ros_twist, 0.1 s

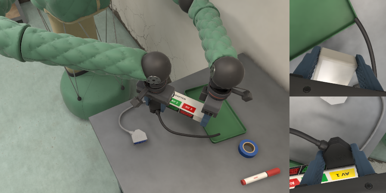R 889 -147 115, -8 10 -99, -91 -41 3, 46. L 1019 -32 102, -5 -7 -100, 46 -89 4, 61. Camera 1280 -487 827, -49 37 -79, 61 79 -1

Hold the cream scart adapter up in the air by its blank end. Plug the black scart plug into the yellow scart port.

right_twist: {linear: {x: 0.000, y: -0.001, z: 0.000}, angular: {x: 0.00, y: 0.00, z: 0.00}}
right_gripper: {position: 0.033}
left_twist: {linear: {x: 0.000, y: -0.001, z: 0.000}, angular: {x: 0.00, y: 0.00, z: 0.00}}
left_gripper: {position: 0.047}
